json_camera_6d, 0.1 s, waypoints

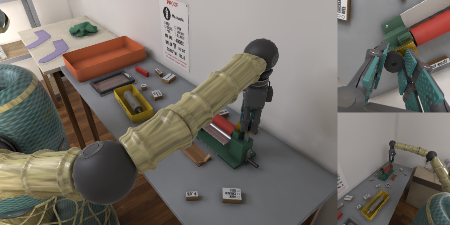R 252 32 826, 6 78 62, 16 -62 77, 27. Camera 722, -6 -79 -61
{"arm": {"position": [0.252, 0.032, 0.826], "rotation": [-0.985, -0.056, 0.163, 0.162, -0.622, 0.766], "gripper": 0.027}}

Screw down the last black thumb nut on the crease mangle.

{"arm": {"position": [0.253, 0.031, 0.826], "rotation": [-0.548, -0.495, 0.675, 0.835, -0.378, 0.401], "gripper": 0.020}}
